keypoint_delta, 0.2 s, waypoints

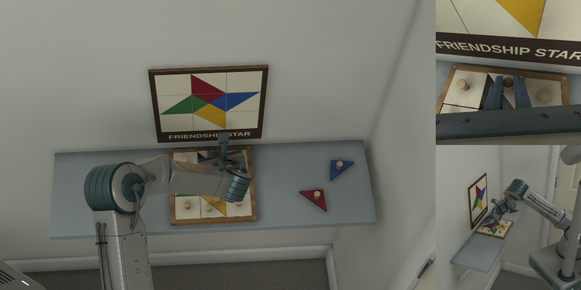R -5 1600 918, -19 66 73, 97 0 26, 14. Camera 1641, 0 86 51, 100 0 0

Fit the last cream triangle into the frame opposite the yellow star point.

R501507501507500502494500498
